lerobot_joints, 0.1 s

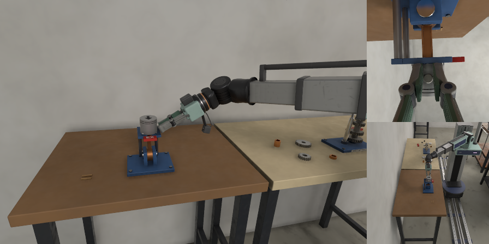R joints 53 83 104 107 59 -54 -77, 647 -532 140, 87 0 -49, 0 100 0, 13. Torso joints 699. Camera 741 123 399, -22 -91 -35, -97 23 3
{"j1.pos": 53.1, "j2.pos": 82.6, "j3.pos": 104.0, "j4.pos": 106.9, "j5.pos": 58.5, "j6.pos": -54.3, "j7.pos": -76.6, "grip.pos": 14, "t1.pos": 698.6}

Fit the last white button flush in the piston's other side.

{"j1.pos": 52.7, "j2.pos": 82.6, "j3.pos": 105.8, "j4.pos": 108.6, "j5.pos": 58.2, "j6.pos": -54.1, "j7.pos": -76.3, "grip.pos": 9, "t1.pos": 698.4}
